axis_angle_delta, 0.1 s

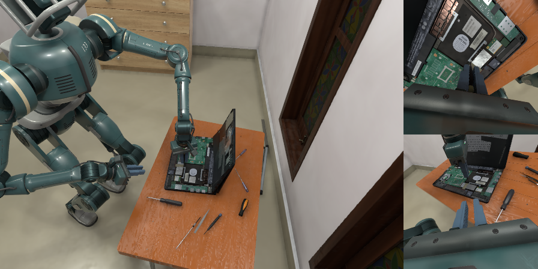R 381 -35 134, 46 75 -48, 85 -53 0, 14. L 481 147 71, 1 1 -100, -67 -74 -1, 9. Base. Camera 894 -559 1069, -30 64 -71, 88 47 5

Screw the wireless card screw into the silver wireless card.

right position: 0.0 0.0 0.0
left position: 0.0 0.0 0.5; rotation: 0.06 0.13 -0.99 1.2; gripper: 0.0
base: 0.0 0.0 0.0
